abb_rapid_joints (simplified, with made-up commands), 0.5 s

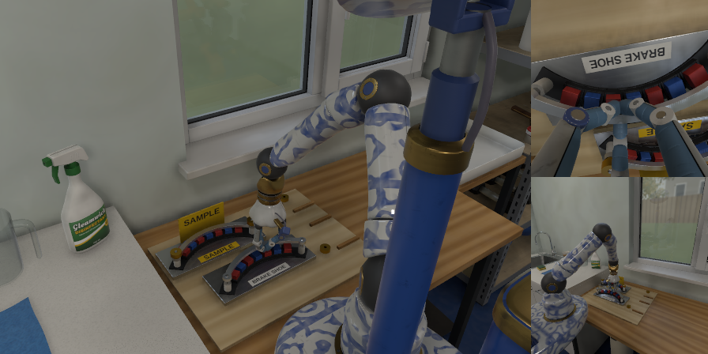R joints 41 45 43 113 -43 39 -24, 488 -37 74, 2 5 -100, 61 79 5, 6, tips 0 -5 146, 6 3 146, -18 11 146. Torso joints 568. Base. Camera -281 491 905, 69 -47 -55, -56 -83 1
MoveAbsJ [40.9,44.5,43.3,112.7,-42.9,39.4,-23.9], v10, fine, tool0;
g_MoveTo 5.8;
Set_thumb [0.0,-5.1,145.8];
Set_index [6.0,3.0,145.6];
Set_middle [-17.6,11.2,146.4];
Set_torso [568.3];
Set_base [0.0,0.0,0.0];

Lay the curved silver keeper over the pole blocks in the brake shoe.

MoveAbsJ [40.3,45.4,42.3,112.5,-43.7,38.5,-23.4], v20, fine, tool0;
g_MoveTo 19.3;
Set_thumb [0.0,16.5,131.4];
Set_index [-20.2,-12.0,123.3];
Set_middle [11.0,-6.8,126.6];
Set_base [-0.2,0.0,0.0];
